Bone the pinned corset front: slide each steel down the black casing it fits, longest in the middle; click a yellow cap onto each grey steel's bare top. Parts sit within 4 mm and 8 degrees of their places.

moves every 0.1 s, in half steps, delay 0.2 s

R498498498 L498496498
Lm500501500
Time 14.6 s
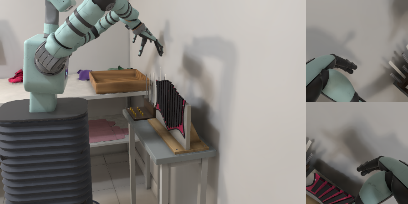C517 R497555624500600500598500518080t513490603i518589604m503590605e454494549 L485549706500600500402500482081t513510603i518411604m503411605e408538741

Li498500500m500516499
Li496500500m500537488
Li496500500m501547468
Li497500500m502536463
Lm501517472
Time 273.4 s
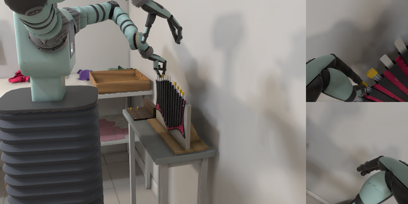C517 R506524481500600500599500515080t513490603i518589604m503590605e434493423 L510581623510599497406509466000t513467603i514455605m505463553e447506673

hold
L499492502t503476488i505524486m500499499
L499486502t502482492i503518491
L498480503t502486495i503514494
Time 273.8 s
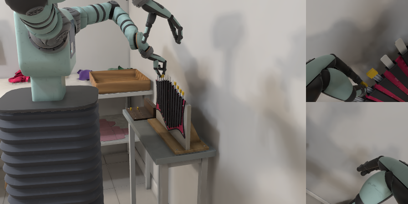C517 R506524481500600500599500515080t513490603i518589604m503590605e434493423 L510581623510599497406508466000t513467603i514456605m505463553e447506673

L498474503t502489496i502511495
L499472502t501490497i501509497
L499476502t501492497i501507497
L497484501t501493498
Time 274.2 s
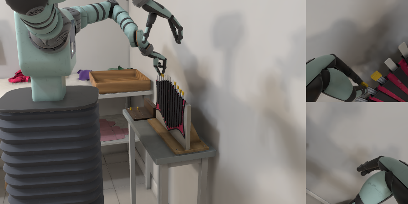C517 R506524481500600500599500515080t513490603i518589604m503590605e434493423 L510577623510599497406508466000t513468604i514455605m505462553e445503674

Li501506498
Lt501494498i501505498
Lm500501501
Lt501495498
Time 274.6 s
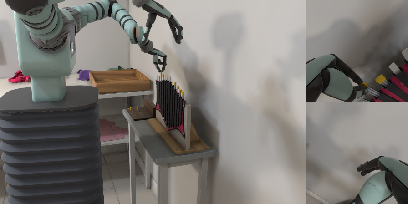C517 R506524481500600500599500515080t513490603i518589604m503590605e434493423 L510575623510599497406509466000t513468604i514455605m505462553e445502674

hold
Li500505499m500500501
L496498502i500504499
hold
L497498501t500495499i501505498m500500501
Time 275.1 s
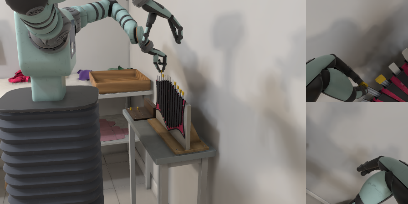C517 R506524481500600500599500515080t513490603i518589604m503590605e434493423 L510575623510599497406509466000t513469604i514454605m505463554e445502674

hold
hold
L499504502i501504499
L500512500
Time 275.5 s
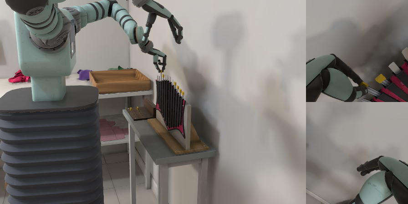C517 R506524481500600500599500515080t513490603i518589604m503590605e434493423 L509575623510599497406508466000t513469604i514454605m505463555e445502674

L500520500e513506492
L500522500e513508492
L500520500
L500516500t500496499i500503499
